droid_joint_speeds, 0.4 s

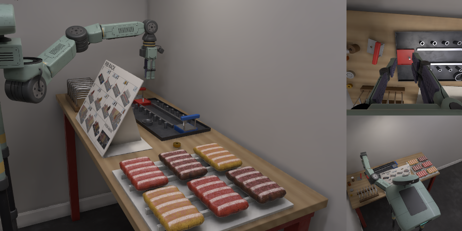R joints -51 116 101 55 62 97 -9, 814 241 147, -1 0 -100, 10 -99 0, 36. Torso joints 611. Base. Camera 220 -1272 505, 42 84 -34, 90 -43 5

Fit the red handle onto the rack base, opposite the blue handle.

[0.00, 0.00, 0.00, 0.00, 0.00, 0.00, 0.00, 0.70, 0.000, 0.000, 0.036, -0.001]
